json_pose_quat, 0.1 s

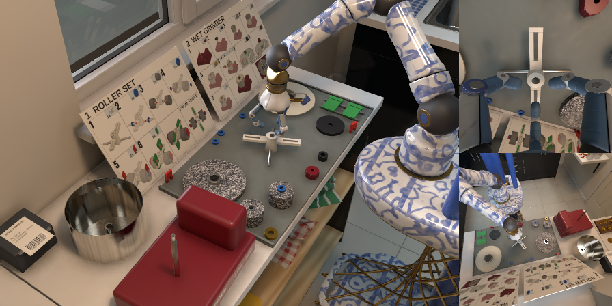R 500 82 956, -1 1 -100, 9 100 1, 48, tips 0 -32 133, 27 16 133, -28 16 133. Base. Camera -33 1182 1961, 39 -63 -67, -84 -54 1
{"arm": {"position": [0.500, 0.082, 0.956], "rotation": [0.003, -0.045, -0.999, -0.005], "gripper": 0.048, "thumb": [0.000, -0.032, 0.133], "index": [0.027, 0.016, 0.133], "middle": [-0.028, 0.016, 0.133]}, "base": [0.000, 0.000, 0.000]}

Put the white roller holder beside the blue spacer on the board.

{"arm": {"position": [0.499, 0.082, 0.953], "index": [0.028, 0.016, 0.133], "middle": [-0.027, 0.015, 0.133]}}
